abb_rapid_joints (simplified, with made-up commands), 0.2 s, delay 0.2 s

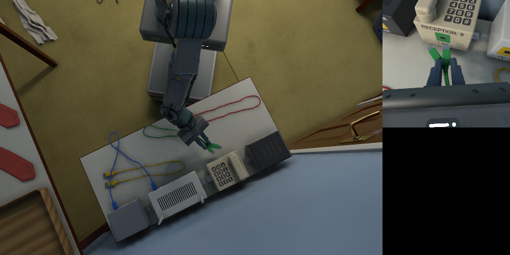R joints -25 41 -19 123 -61 -47 -152, 567 199 920, 44 60 -67, 82 -58 1, 15. Torso joints 572. Camera 629 156 1938, -12 -2 -99, -15 99 0
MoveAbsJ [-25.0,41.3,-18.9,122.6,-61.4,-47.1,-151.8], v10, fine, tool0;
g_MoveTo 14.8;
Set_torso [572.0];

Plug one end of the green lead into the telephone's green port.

MoveAbsJ [-36.0,41.9,-19.2,126.6,-31.8,-41.0,-156.7], v300, fine, tool0;
g_MoveTo 0.2;
